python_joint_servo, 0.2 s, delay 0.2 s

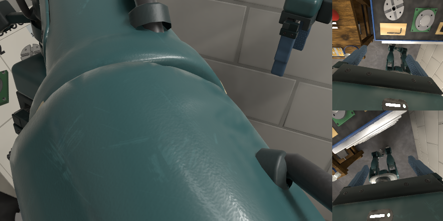R joints 107 37 -64 115 -60 115 -93, 324 -137 269, 0 0 -100, 0 -100 0, 110. L joints -32 138 50 92 130 -95 37, 435 259 286, 0 0 -100, 0 -100 0, 110. Torso joints 443. Base. Camera 228 439 552, 41 -67 -63, -83 -56 6
right.servo_j([1.861, 0.654, -1.120, 2.003, -1.055, 2.009, -1.620])
right.gripper.move(0.110)
left.servo_j([-0.553, 2.408, 0.880, 1.608, 2.261, -1.652, 0.643])
left.gripper.move(0.110)
torso.move(0.443)
base.move(0.000, 0.000, 0.000)

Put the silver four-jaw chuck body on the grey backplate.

right.servo_j([1.861, 0.656, -1.119, 2.005, -1.054, 2.010, -1.620])
left.servo_j([-0.552, 2.408, 0.881, 1.609, 2.262, -1.652, 0.644])
base.move(0.025, 0.062, 0.103)
